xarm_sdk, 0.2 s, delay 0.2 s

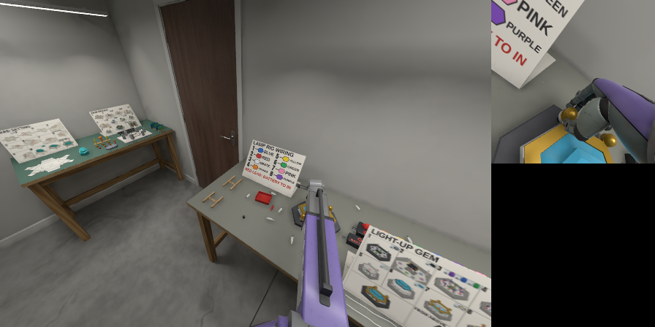R 648 -389 938, 0 1 -100, 67 -74 -1, 17, tips 14 31 122, 24 63 123, 6 64 123, -8 28 68, -17 30 58. Base. Camera 42 151 1703, 80 -17 -57, -21 -98 0
arm.set_servo_cartesian([648.0, -389.0, 937.8, -179.5, -0.7, 42.4])
arm.set_gripper_position(157)
arm.move_thumb(13.9, 31.5, 121.6)
arm.move_index(23.8, 63.4, 122.9)
arm.move_middle(6.2, 63.8, 122.8)
arm.move_ring(-8.5, 28.4, 67.7)
arm.move_little(-16.7, 30.4, 58.2)
base.move(0.0, 0.0, 0.0)

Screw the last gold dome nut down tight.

arm.set_servo_cartesian([648.8, -388.4, 937.9, -179.9, -0.2, -8.6])
arm.set_gripper_position(24)
arm.move_thumb(17.1, 44.8, 117.1)
arm.move_index(21.9, 53.3, 120.8)
arm.move_middle(5.9, 55.9, 119.6)
arm.move_ring(-8.4, 28.6, 63.0)
arm.move_little(-16.6, 30.7, 56.8)
base.move(-0.1, 0.0, 0.0)
